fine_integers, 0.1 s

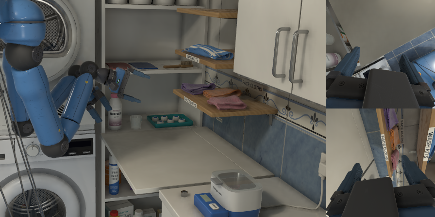R 541 7 304, 94 -8 -34, 34 -3 94, 94. L 445 267 135, 52 -9 -85, -62 -72 -31, 94. Base. Camera -9 -1657 677, 35 90 -25, 94 -35 3
54054,687,30411,15101,13864,9767,9389,44524,26693,13470,-26858,11123,-8176,9400,0,0,0

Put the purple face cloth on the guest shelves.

done
